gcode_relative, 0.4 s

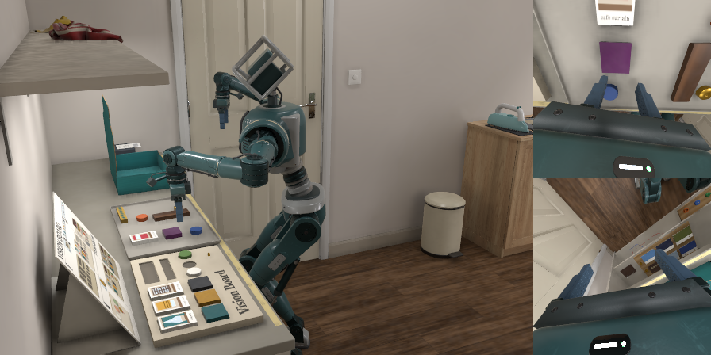R 280 -360 204, 0 0 -100, 0 100 0, 110. L 327 415 67, 0 1 -100, 26 -96 -1, 50. Base. Camera -95 2038 767, 7 -94 -33, -100 -7 -2

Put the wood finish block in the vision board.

T2 G91 G1 X27.5 Y-91.1 Z-3.8 A0.2 B-0.4 C8.4 S49.6
